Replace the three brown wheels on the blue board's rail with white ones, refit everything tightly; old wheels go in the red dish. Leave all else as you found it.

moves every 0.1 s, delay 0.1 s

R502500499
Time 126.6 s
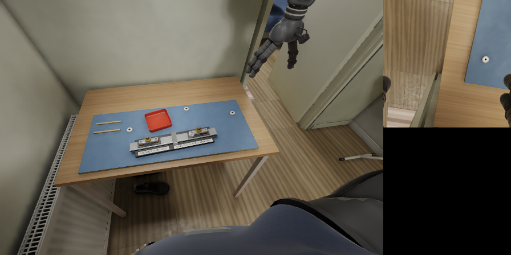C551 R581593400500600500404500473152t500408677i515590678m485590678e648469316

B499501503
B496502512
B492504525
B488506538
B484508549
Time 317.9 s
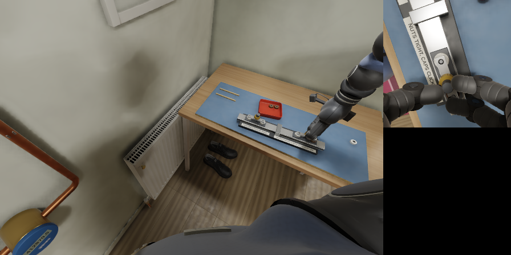C551 R618631346500600500575500566005t500484659i515514661m485509659e681491272

R501492499
R502492500500504500500
R503494502500509500500
R503497504500520500500
R504500507500532500500
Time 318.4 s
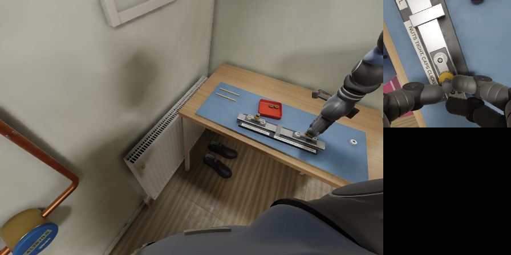C551 R619627347500600500584500554005t500484659i515514661m485509659e681489271

R505501509500541501500
R506501511501546501500e502511515
R506501511501549500500
R506501511500549500500
R506501511500549500500
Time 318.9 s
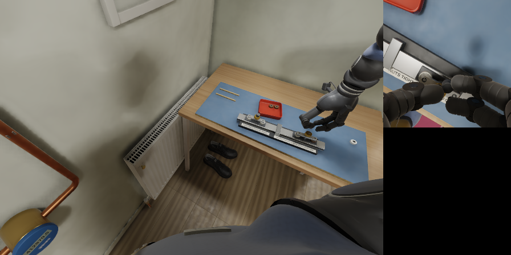C551 R620627353500600500598501482005t500484659i515514661m485509659e682493273

R506501510500548500500
R505501510500548500500
R506501511500549500500
R505501511500550500500
R506501511500550499500
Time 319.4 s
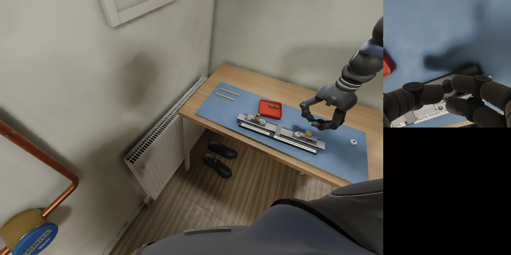C551 R623627359500600500548500412005t500484659i515514661m485509659e684499276

R506501511500549499500
R506502511501548500500
R506501511501549500500
R506501510500549500500
R506504511500549500500
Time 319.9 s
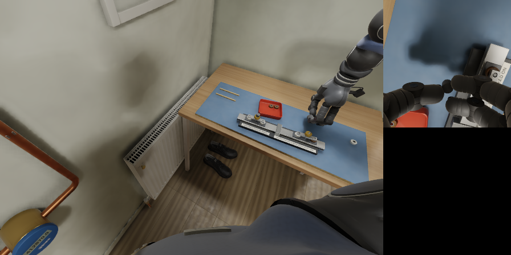C551 R625627366500600500452500412005t500484659i515514661m485509659e686505280

R506510511500549500500t500502500i500494497
R505519510500545500500
R505529508501541500500
R505536505501531500500e501528522
R504537503500520500500e498520524
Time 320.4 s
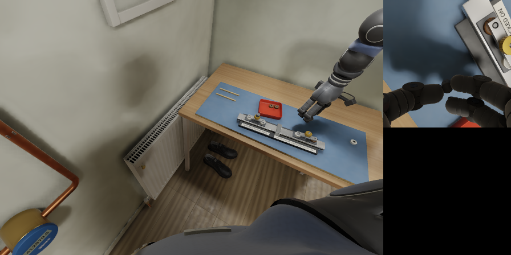C551 R627636371500600500405500468005t500484659i515513660m485509659e687516286

R502529500500509500500
R501520499501503500500
R501511499
R502506498t500502499i500495497
R502503498t500501500i500498499
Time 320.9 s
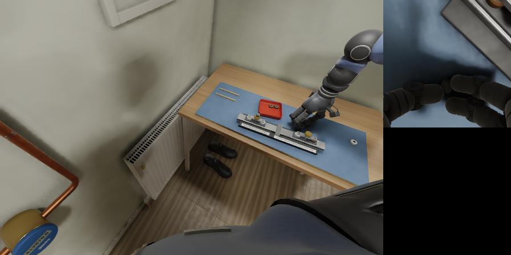C551 R627648372500600500402500480005t500484659i515513660m485509659e687519289

Rt500499500i500501500
Rt500498500i500502500m500502500
Rt500497500i500503500m500504500
R501502499t500496500i500504500m500505500
Rt500491501i500508500m500511501
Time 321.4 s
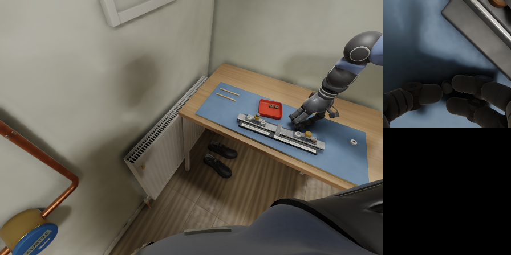C551 R627648372500600500402500480009t500482659i515516660m485511659e687519289

Rt500491501
Rt500492500
Ri500501499m500503500
hold
Rt500499500m500501500
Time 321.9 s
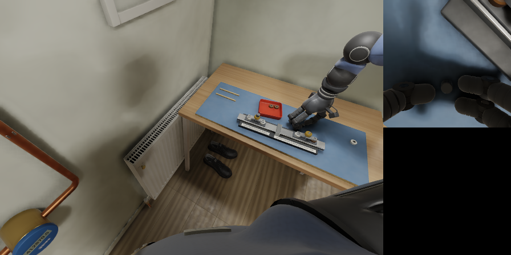C551 R627648372500600500402500480027t500472659i515522660m485521660e687519289

hold
Rt500501500i500500501
hold
Rt500504499i500499500m500499500
R502498499t500505499i500498499m500498499
R502494499t500501500i500502500m500503500
R501485498500501500500
R501476497500502500500e496490504
R500468495500508500500e491471502
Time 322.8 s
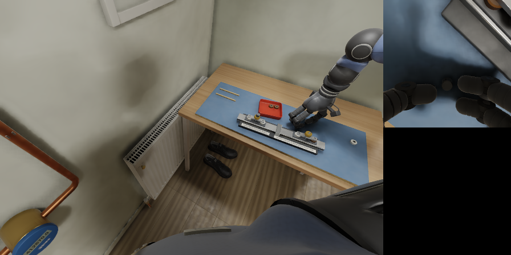C551 R627643372500600500402500481026t500475658i515523660m485524660e686514287

R498464492500517501500i500501500e491470498
R497467488500527501500t500499500e495482495
R497474485500537501500e499492494
R497486482500542500500
R496493482500545500500
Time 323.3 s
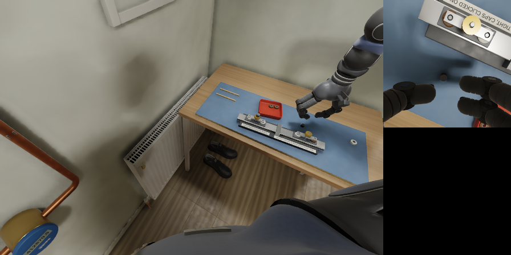C551 R625627367500600500404500527028t500474658i515524660m485525660e684501279

R496499481500546500500
R496500481500545501500
R496501481499545501500
R495501481499545501500
R495502481500545500500
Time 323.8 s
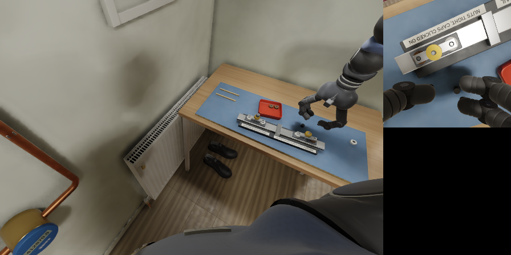C551 R622626356500600500463500593028t500474658i515524660m485525660e685500273

R495501481500546500500e500503503
R496501483500543501500
R497501484500538501500
R498501487500529501500
R499501492500519500500
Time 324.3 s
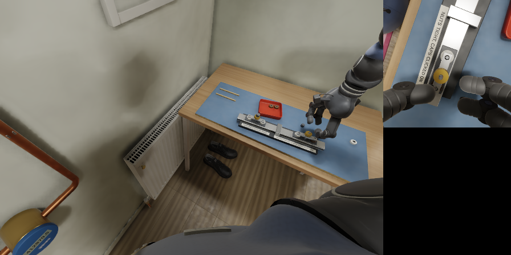C551 R619626348500600500530500596028t500474658i515524660m485525660e685498268

R501501496499509500500
hold
hold
R501506499500497500500
R501512499501495500500
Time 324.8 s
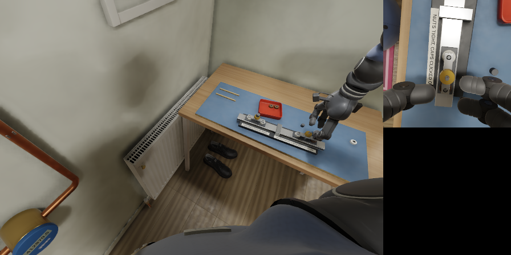C551 R619626347500600500540500592028t500474658i515524660m485525660e685498269

R501516499501495501500
R501516499500497501500
R502513499
R502511499
R501508499
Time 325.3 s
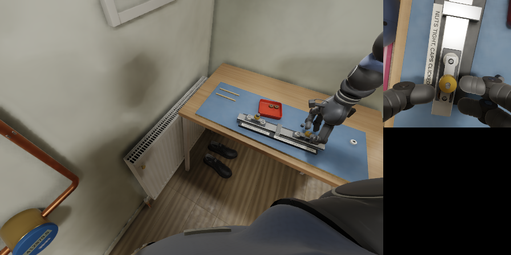C551 R619633347499600500536501593028t500474658i515524660m485525660e686501271

R501505499
hold
hold
Rt500504500i500496500m500496500
Rt500505500i500495500m500495500
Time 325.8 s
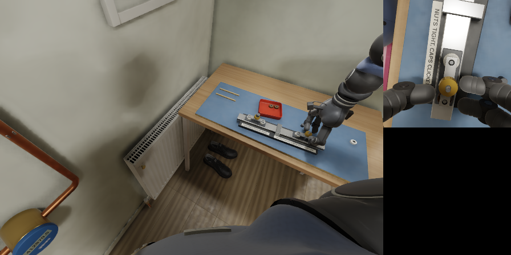C551 R618634347499600500536500593027t500475658i515524660m485524660e686502271

Ri500495500m500495500
Rt500503500i500495500m500495500
Rt500502500i500499500m500495500
Rt500498500m500495500
Ri500501500m500495500
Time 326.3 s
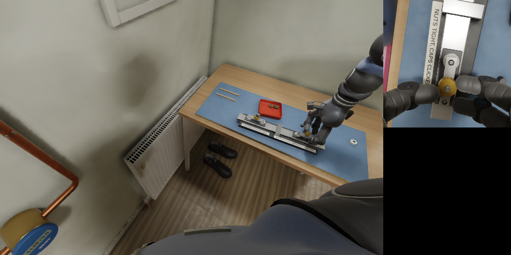C551 R618634347499600500536500593017t500479658i515520660m485516660e686502271

Rm500495500
Rm500495500
Rm500495500
Rm500495500
Rt500503499i500498499m500499499
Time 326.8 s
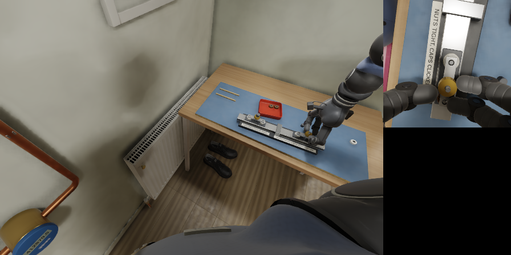C551 R618634347499600500536500593016t500477658i515520661m485509660e686502271

Rt500507498i500495498m500498498
Rt500510497i500492497m500496497
Rt500508497i500492497
Rt500508497i500492497m500496498
Ri500491497m500497499
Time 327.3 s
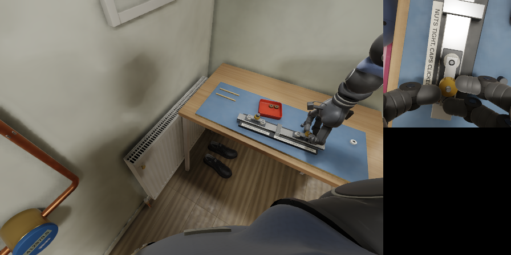C551 R618634347499600500536500593008t500482658i515519660m485504657e686502271

Rt500508496
Rm500498500
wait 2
R502502501500489500500
R502502501501476500500
R502501502501464500500
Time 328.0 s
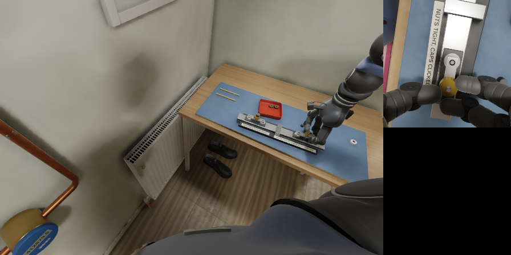C551 R619634347499600500520500598006t500482658i515519660m485502657e686502271

R502501503500455500500
R501501503500451499500
R500501503501450500500
R499501503500451500500
R499501502500452500500
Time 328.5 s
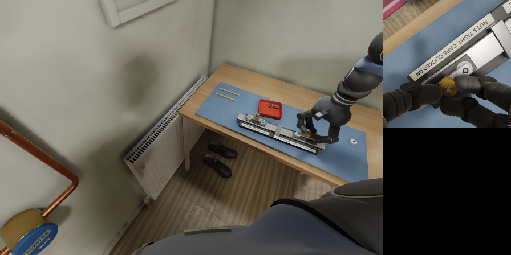C551 R618634349499600500446500584006t500482658i515519660m485502657e686502273

R499501501500460500500
R499501500501469500500
R499500500501483500500
R500499499500494500500
R500498499
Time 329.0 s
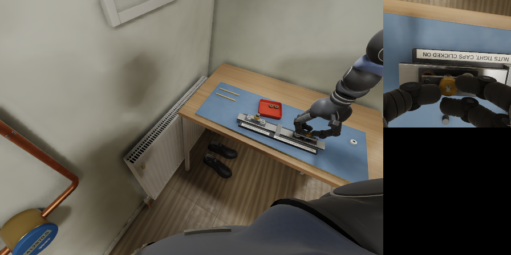C551 R618634349500600500410500543006t500481659i515518660m485502657e685501274

R500498499
hold
hold
R501500499
hold
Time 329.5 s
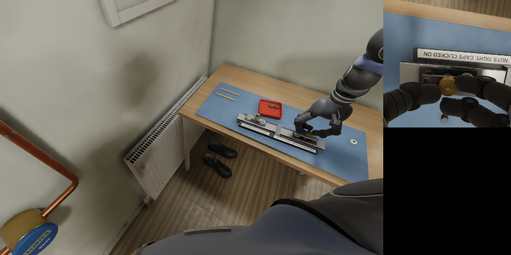C551 R618633349500600500410500543006t500481659i515518661m485502657e685501274

R500500499500498500500
R500500499500489500500
R499501500500478501500
R498501500500466501500
R498501499500456500500
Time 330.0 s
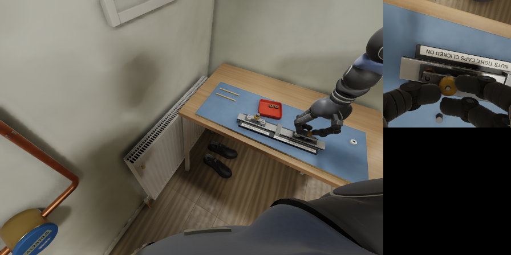C551 R617633350499600500401499515006t500481659i515518661m485502657e685501274

R497501499501452500500
R497502498501452500500
R497502497500451500500
R498502497500451500500
R498502496500451500500
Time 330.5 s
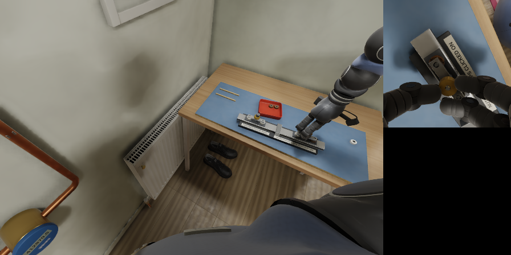C551 R616633349499600500426500432006t500481659i515518661m485502657e685500275

R499502496500451500500
R499502495500451500500
R500502495500453500500e499503511
R501502495500460500500
R501502496500470500500
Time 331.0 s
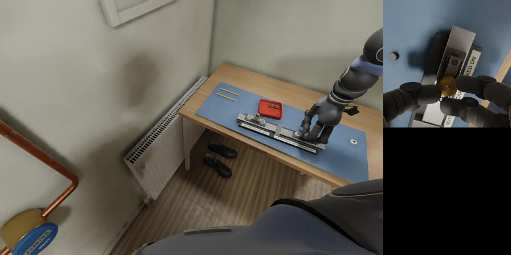C551 R615634348500600500495500400006t500481659i515518661m485502657e684498275

R501501497500483500500
R501500498
R501499498
R501498498
hold
